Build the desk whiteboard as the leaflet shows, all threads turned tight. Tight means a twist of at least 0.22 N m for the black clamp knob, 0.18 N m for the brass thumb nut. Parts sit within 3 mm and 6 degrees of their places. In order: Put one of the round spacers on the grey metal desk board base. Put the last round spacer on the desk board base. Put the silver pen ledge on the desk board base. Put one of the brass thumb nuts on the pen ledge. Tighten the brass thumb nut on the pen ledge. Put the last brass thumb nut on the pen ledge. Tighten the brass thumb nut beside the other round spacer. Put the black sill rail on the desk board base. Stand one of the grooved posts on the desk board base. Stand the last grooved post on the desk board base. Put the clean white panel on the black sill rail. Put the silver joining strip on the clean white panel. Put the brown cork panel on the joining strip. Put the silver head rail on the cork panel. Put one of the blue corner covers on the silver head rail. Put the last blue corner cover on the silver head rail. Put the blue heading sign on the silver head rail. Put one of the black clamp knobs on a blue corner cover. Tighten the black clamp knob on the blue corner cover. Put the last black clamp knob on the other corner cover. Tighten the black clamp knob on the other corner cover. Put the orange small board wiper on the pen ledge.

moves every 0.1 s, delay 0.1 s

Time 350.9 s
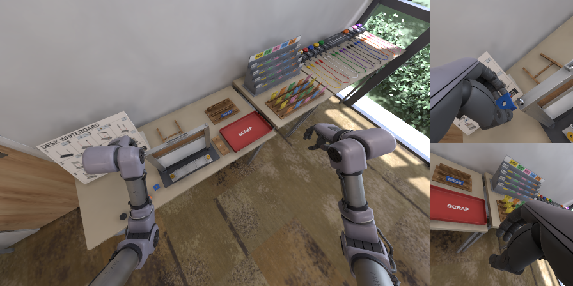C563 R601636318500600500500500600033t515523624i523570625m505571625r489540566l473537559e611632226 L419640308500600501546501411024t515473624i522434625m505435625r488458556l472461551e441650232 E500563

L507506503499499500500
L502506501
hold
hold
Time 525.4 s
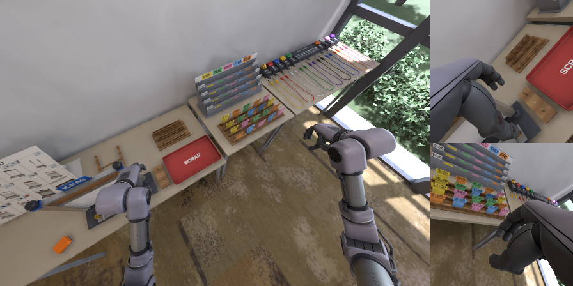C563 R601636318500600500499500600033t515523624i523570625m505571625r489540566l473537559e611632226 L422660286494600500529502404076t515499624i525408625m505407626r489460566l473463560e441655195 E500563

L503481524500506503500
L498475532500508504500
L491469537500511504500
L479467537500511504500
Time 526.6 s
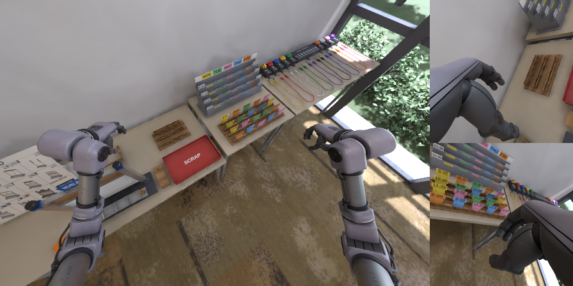C563 R601636318500600500499500600033t515523624i523570625m505571625r489540566l473537559e611632226 L401632317484599504495504400076t515499624i525408625m505407626r489460566l473463560e399637229 E500563

hold
hold
hold
B499502500
B495508500
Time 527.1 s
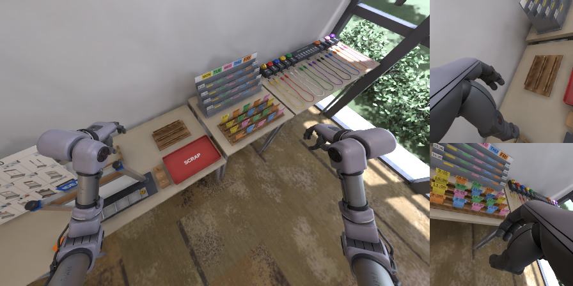C563 R601636318500600500499500600033t515523624i523570625m505571625r489540566l473537559e611632226 L401632317484599505495504400076t515499624i525408625m505407626r489460566l473463560e398637229 E500563

B490518500
B485527500
B480535500
B476541501
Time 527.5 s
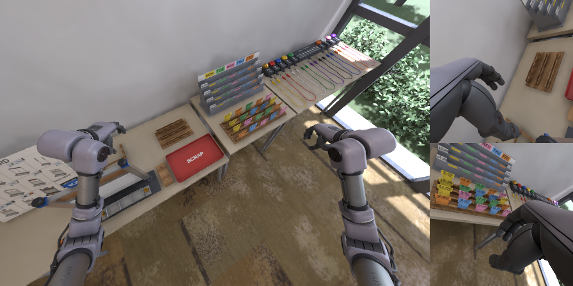C563 R601636318500600500499500600033t515523624i523570625m505571625r489540566l473537559e611632226 L401632317484599505496504400076t515499624i525408625m505407626r489460566l473463560e398637229 E500563

B472547501
B470552500
B469555500
B468556501
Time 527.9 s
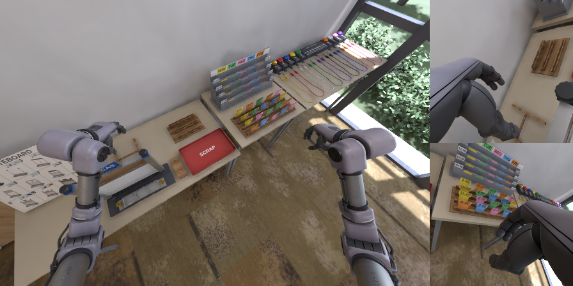C563 R601636318500600500499500600033t515523624i523570625m505571625r489540566l473537559e611632226 L401632317484599505495504400076t515499624i525408625m505407626r489460566l473463560e399637229 E500563

B467557501
B467557500
B469554500
B472549501
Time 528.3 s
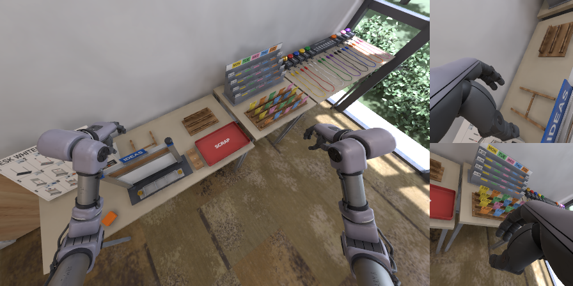C563 R600636318500600500499500600033t515523624i523570625m505571625r489540566l473537559e611632226 L401632317484599505495504400076t515499624i525408625m505407626r489460566l473463560e399637229 E500563

B475544501
B478537500
B482530500
B487521500
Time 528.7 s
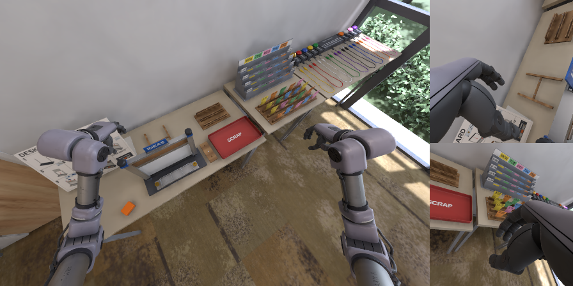C563 R600636318500600500499500600033t515523624i523570625m505571625r489540566l473537559e611632226 L400632317484599505495504400076t515499624i525408625m505407626r489460566l473463560e399637229 E500563

B493513500
hold
hold
hold
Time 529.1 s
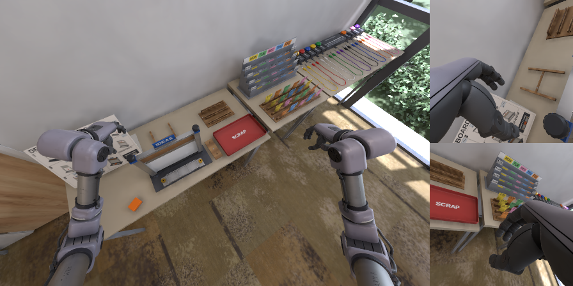C563 R600636318500600500499500600033t515523624i523570625m505571625r489540566l473537559e611632226 L400632317484599505495504400076t515499624i525408625m505407626r489460566l473463560e399637229 E500563

hold
hold
hold
hold
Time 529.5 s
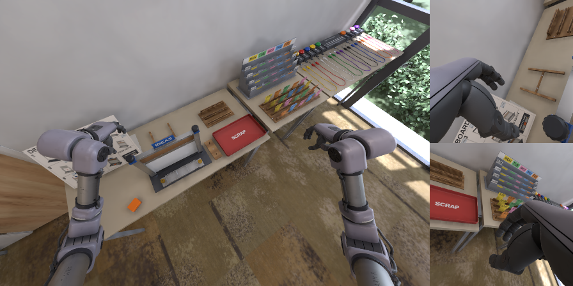C563 R601636318500600500499500600033t515523624i523570625m505571625r489540566l473537559e611632226 L401632317484599505495504400076t515499624i525408625m505407626r489460566l473463560e399637229 E500563

L497506498500501500500
L494514496500503501500
L489526491500505501500
L486537487500507501500
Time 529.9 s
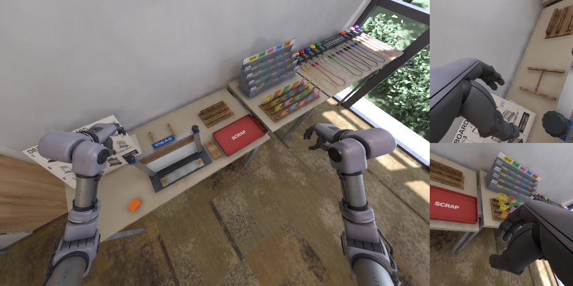C563 R601636318500600500499500600033t515523624i523570625m505571625r489540566l473537559e611632226 L399635316483598505493504400076t515499624i525408625m505407626r489460566l473463560e396636225 E500563

L484542483499509501500
L485542481500509501500
L487543478500509501500
L489542475500509501500
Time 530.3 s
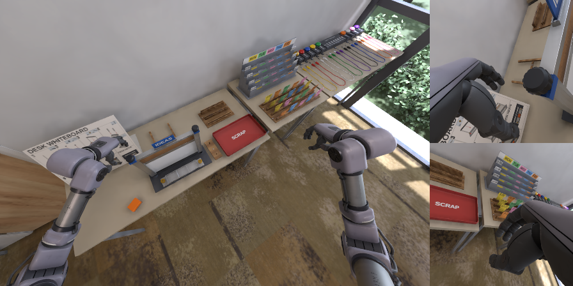C563 R601636318500600500499500600033t515523624i523570625m505571625r489540566l473537559e611632226 L393652310482598506481503402076t515499624i525408625m505407626r489460566l473463560e382628206 E500563

L490541473500508501500
L492539472500508501500
L494539469500508501500
L497536467500507501500
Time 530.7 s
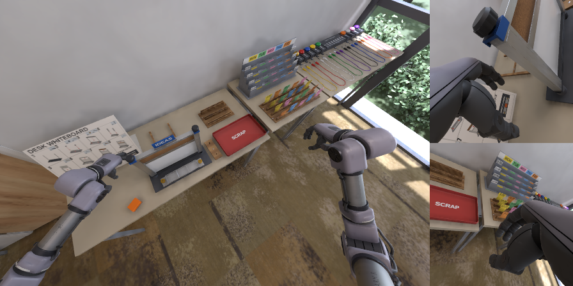C563 R601636318500600500499500600033t515523624i523570625m505571625r489540566l473537559e611632226 L388671298481598508469502405076t515499624i525408625m505407626r489460566l473463560e374617191 E500563

L499534465500507501500
L500534463500507501500
L501532462500506501500
L503531462499506501500
